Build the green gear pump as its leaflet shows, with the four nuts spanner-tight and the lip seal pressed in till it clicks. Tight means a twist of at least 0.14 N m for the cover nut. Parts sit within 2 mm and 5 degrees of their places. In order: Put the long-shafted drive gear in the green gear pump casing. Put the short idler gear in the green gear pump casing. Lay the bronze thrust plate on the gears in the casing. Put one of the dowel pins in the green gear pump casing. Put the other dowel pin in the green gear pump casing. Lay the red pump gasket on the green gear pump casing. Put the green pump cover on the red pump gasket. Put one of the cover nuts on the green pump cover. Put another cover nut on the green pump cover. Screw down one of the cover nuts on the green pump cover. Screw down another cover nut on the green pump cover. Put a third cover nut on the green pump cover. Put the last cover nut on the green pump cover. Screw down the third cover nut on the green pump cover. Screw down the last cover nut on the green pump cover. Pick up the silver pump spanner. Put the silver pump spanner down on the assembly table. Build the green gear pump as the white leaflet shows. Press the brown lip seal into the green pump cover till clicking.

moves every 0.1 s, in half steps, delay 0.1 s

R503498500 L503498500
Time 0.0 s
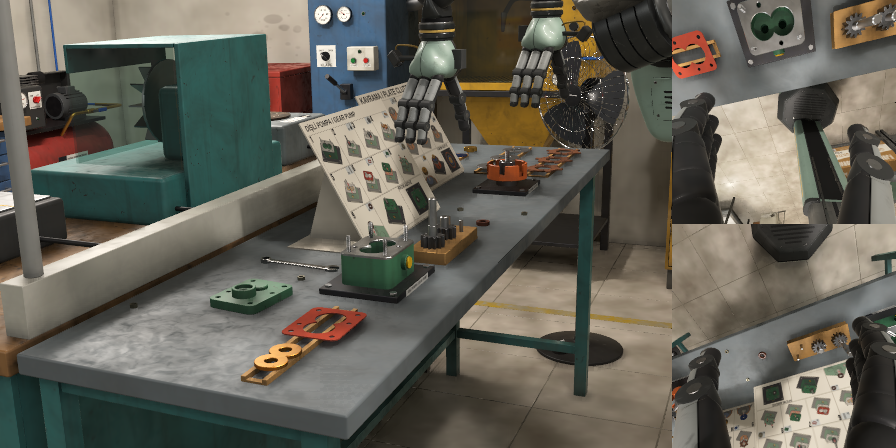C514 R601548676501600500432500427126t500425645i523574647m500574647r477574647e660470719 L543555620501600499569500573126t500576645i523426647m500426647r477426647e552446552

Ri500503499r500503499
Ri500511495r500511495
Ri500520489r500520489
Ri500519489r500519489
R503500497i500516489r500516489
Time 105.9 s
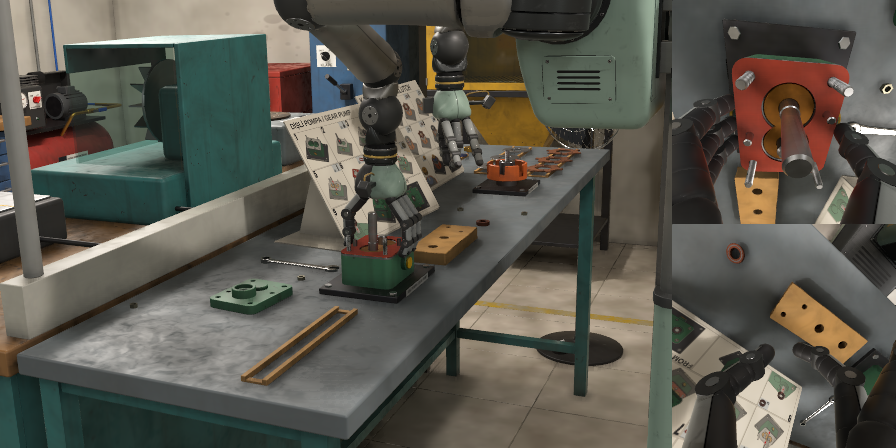C514 R558583705500600499524499403017t500481645i523602629m500516647r477602630e626493722 L518608633498600501410498543097t500561645i523446646m500446646r477446646e492498575

Lt500504500i500497500m500497500r500497500
Lt500506500i500492500m500492500r500492500
Lt500507500i500489500m500489500r500489500
Li500491500m500491500r500491500
Lt500502500
hold
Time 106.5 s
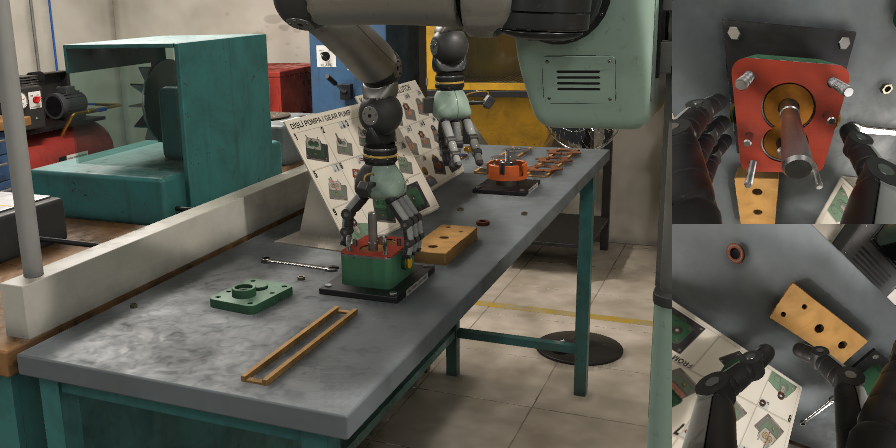C514 R558583705500600499524499403017t500481645i523602629m500516647r477602630e627493722 L518608633498600501410498543112t500567645i523437646m500437646r477437646e492498575

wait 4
Lt500499500
hold
L500492497
L502466496
L498442494
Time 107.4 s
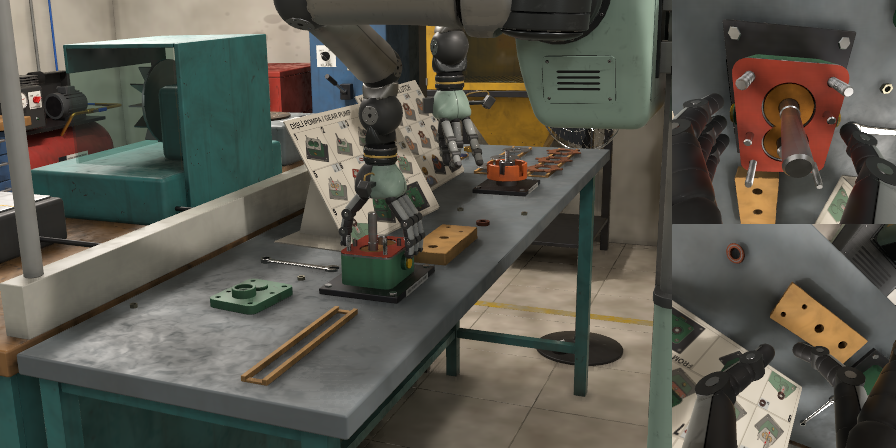C514 R558583705500600499524499403017t500481645i523602629m500516647r477602630e627493722 L518608633498600501410498543115t500567645i523434646m500434646r477434646e492497575

L486440483
L471452467500502500500
L450472448499506498500
L434488435499508498500
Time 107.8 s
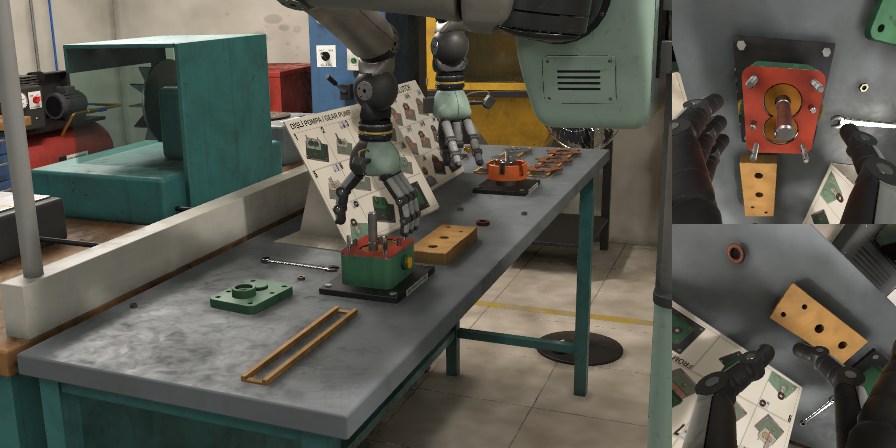C514 R558583705500600499524499403017t500481645i523602629m500516647r477602630e627493722 L514597630498600501410498544115t500567645i523434646m500434646r477434646e490490569

L428496430499508498500
L428498430499506498500e478484425
L423500437499506498500
L421508448499508498500
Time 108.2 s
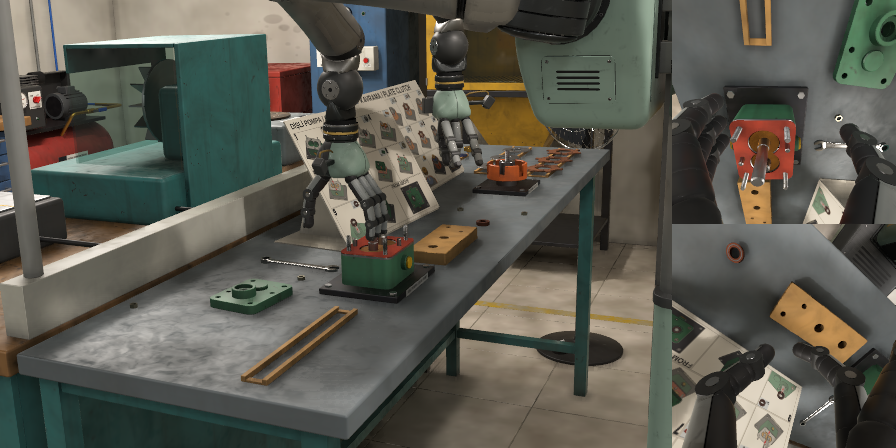C514 R558583705500600499524499403017t500481645i523602629m500516647r477602630e627493722 L499595615499600500413499548115t500567645i523434646m500434646r477434646e484487553

L415518466
L409528484500504500500
L413536507
L417542524
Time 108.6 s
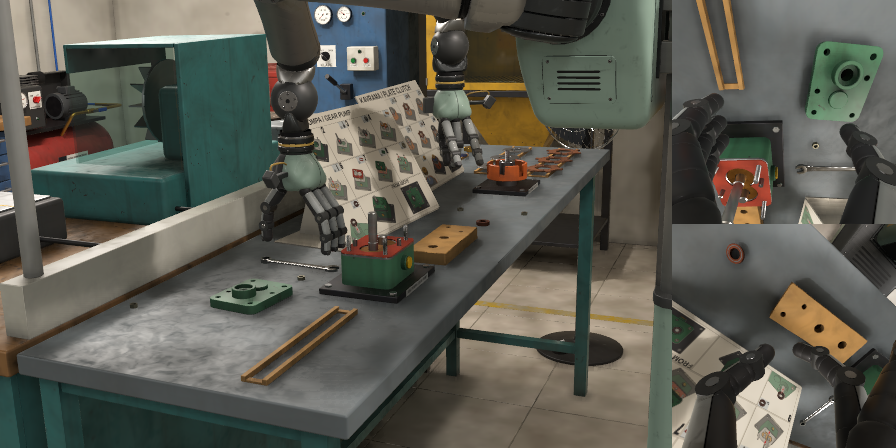C514 R558583705500600499524499403017t500481645i523602629m500516647r477602630e627493722 L483598608500600500414500552115t500567645i523434646m500434646r477434646e482488544

L424544533
L431540533
L458524518501500502500
hold
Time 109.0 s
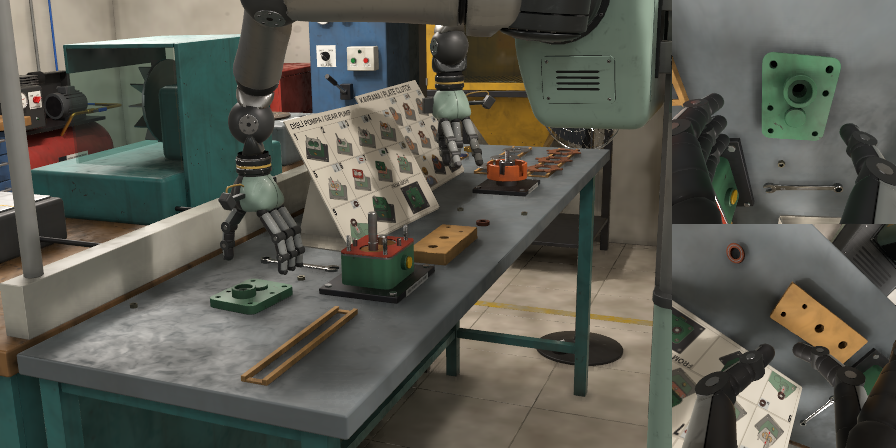C514 R558583705500600499524499403017t500481645i523602629m500516647r477602630e627493722 L463609614500600499415501553115t500567645i523434646m500434646r477434646e483496554

hold
hold
hold
L502502499
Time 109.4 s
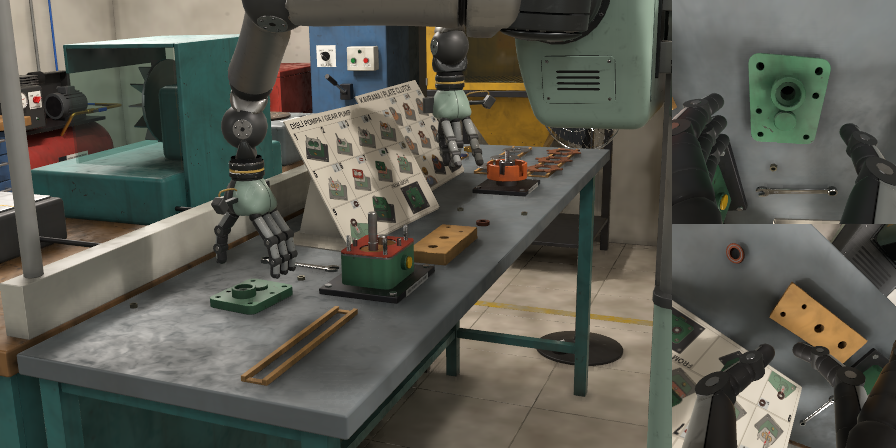C514 R558583705500600499524499403017t500481645i523602629m500516647r477602630e627493722 L461610615500600500415500553115t500567645i523434646m500434646r477434646e483497555

L499522498
L497542497e507526518
L497550497
L499548498
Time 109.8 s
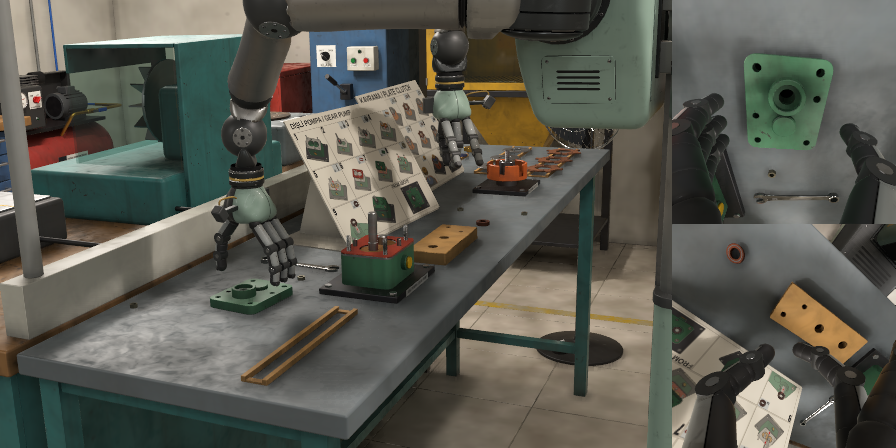C514 R558583705500600499524499403017t500481645i523602629m500516647r477602630e627493722 L461615615500600500415500553115t500567645i523434646m500434646r477434646e484500557

L500538497500498500500
L500524497
hold
L502500496
